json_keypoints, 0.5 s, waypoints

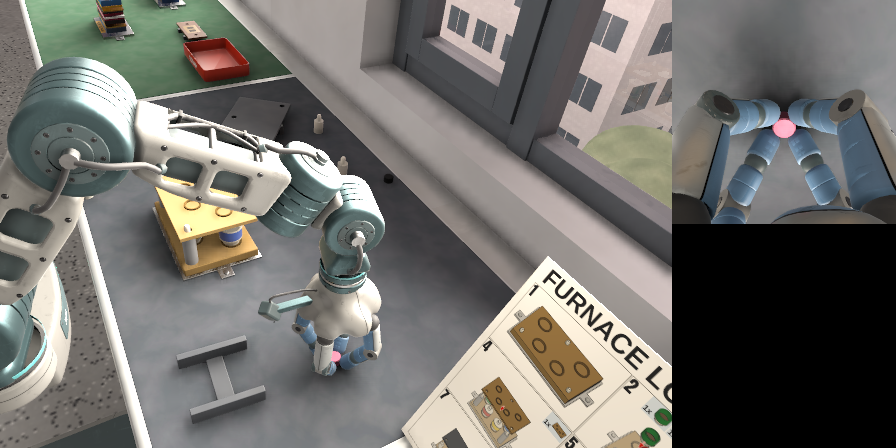R 506 -273 18, 0 0 -100, 76 64 0, 18, tips 0 -18 158, 19 0 158, 0 19 158, -19 0 158. Base. Camera 245 -673 667, 40 65 -64, 88 -48 6
{"arm": {"points": [506.4, -272.8, 138.3, 491.6, -285.2, 18.3, 520.8, -260.6, 18.2], "thumb": [0.0, -18.1, 158.0], "index": [18.6, 0.0, 157.9], "middle": [0.0, 19.0, 157.9], "ring": [-19.0, 0.0, 157.5]}, "base": [0.0, 0.0, 0.000]}

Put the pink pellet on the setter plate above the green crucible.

{"arm": {"points": [506.8, -270.8, 162.8, 498.9, -277.2, 42.8, 514.3, -264.3, 42.8], "thumb": [0.0, -5.4, 151.6], "index": [0.2, 0.0, 147.5], "middle": [0.0, -0.3, 147.6], "ring": [-0.6, 0.0, 148.2]}}
